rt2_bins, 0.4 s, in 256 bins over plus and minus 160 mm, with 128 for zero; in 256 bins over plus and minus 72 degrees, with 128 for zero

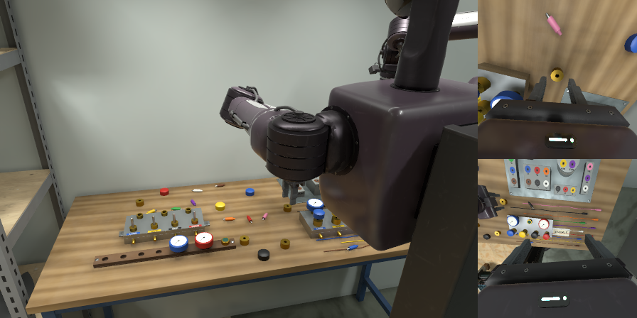R 405 -315 343, 0 0 -100, 0 -100 0, 110. L 493 -38 52, 0 0 -100, 100 0 0, 44. Base. Camera -369 511 673, 84 -34 -42, -38 -93 1

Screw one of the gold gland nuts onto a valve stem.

0 128 128 128 128 128 128 0 128 130 128 128 128 128 154 128 128 128
